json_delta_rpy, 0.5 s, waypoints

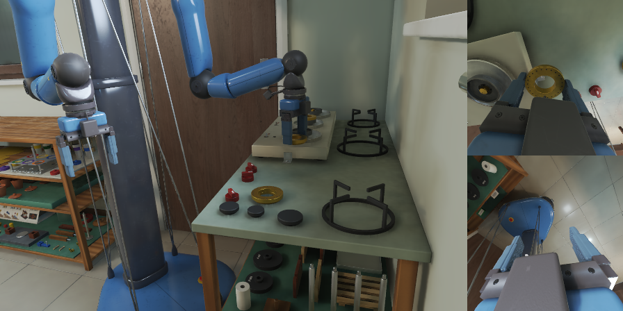R 215 -220 129, 0 0 -100, 0 -100 0, 94. L 399 336 92, 0 -1 -100, 9 -100 1, 73. Base. Camera 1010 -464 384, -71 63 -32, 68 73 -7

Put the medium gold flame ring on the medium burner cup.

{"right": {"position": {"x": 0.0, "y": -0.1, "z": 0.0}}, "left": {"position": {"x": -38.4, "y": 118.3, "z": 41.8}, "rotation": {"roll": 0.4, "pitch": 0.2, "yaw": 0.0}, "grip": 0.67}, "base": {"forward": 0.1, "left": -0.1, "turn_left": 0.0}}
